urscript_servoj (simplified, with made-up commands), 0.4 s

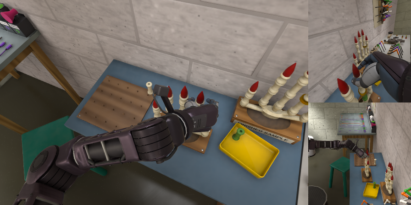R joints 75 2 65 98 -40 -68 27, 511 -560 254, 77 -14 -62, -18 -98 0, 16, tips 13 19 104, 13 60 105, 5 37 63, -8 34 55, -17 33 50. Torso joints 571. Base. Camera 270 -460 672, 51 4 -86, -6 -100 -8
servoj([1.3086, 0.0404, 1.1273, 1.7068, -0.7064, -1.1910, 0.4716])
rq_move(203)
set_thumb([0.013, 0.019, 0.104])
set_index([0.013, 0.060, 0.105])
set_middle([0.005, 0.037, 0.063])
set_ring([-0.008, 0.034, 0.055])
set_little([-0.017, 0.033, 0.050])
set_torso([0.571])
set_base([0.000, 0.000, 0.0000])

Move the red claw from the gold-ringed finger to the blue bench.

servoj([1.3082, 0.0399, 1.1263, 1.7044, -0.7075, -1.1877, 0.4749])
rq_move(224)
set_thumb([0.013, 0.024, 0.104])
set_index([0.013, 0.055, 0.105])
